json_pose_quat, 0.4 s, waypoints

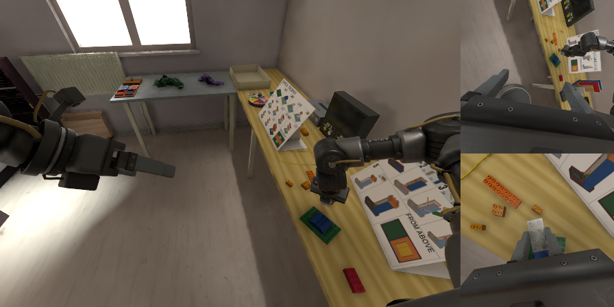R 458 -458 105, 19 -43 -88, -72 -67 17, 30. L 382 98 450, 30 -60 -74, -51 -76 41, 110. Base. Camera 132 -15 699, 73 -13 -67, -18 -98 0
{"right": {"position": [0.458, -0.458, 0.105], "rotation": [0.169, 0.897, -0.369, 0.178], "gripper": 0.030}, "left": {"position": [0.382, 0.098, 0.450], "rotation": [0.277, 0.909, -0.212, 0.230], "gripper": 0.110}, "base": [0.000, 0.000, 0.000]}

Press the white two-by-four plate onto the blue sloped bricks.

{"right": {"position": [0.416, -0.430, 0.081], "rotation": [0.216, 0.841, -0.478, 0.134], "gripper": 0.000}, "left": {"position": [0.382, 0.099, 0.449]}}
